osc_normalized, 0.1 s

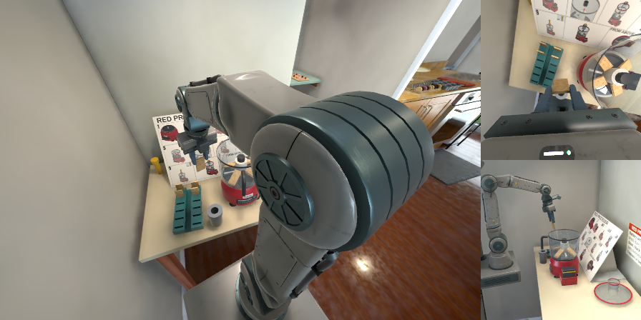R 440 31 317, 21 3 -98, 14 -99 -1, 34. Base. Camera -3 110 684, 66 -36 -66, -48 -88 0

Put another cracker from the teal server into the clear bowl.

[0.023, -0.128, 0.076, 0.014, -0.032, 0.057, 0.41, 0.000, 0.000, 0.000]
